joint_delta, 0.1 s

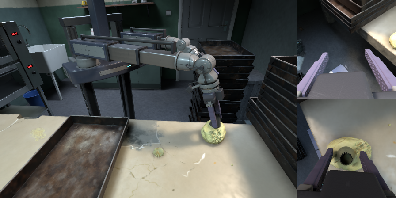R joints -18 168 158 0 -70 0, 818 78 74, 32 10 -94, 31 -95 0, 58. L joints 12 3 16 0 -37 0, 647 292 155, 78 16 -60, 20 -98 0, 80. Torso joints 680. Camera 1049 -428 491, -69 50 -52, 61 79 -5

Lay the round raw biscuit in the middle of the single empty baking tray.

R499496496496503509522
